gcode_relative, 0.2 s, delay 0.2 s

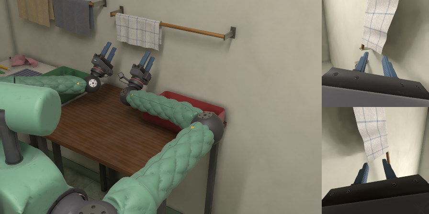R 939 213 290, 74 0 68, -68 0 74, 40. L 936 441 288, 74 0 68, 68 0 -74, 40. Camera -357 -710 903, 73 48 -48, 56 -83 2

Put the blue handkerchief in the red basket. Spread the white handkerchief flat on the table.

T1 G91 G1 X12.4 Y-0.8 Z1.4 A-0.1 B-1.1 C0.0 S40.3
T2 G91 G1 X12.0 Y-1.2 Z1.7 A-0.1 B-1.2 C0.2 S40.3
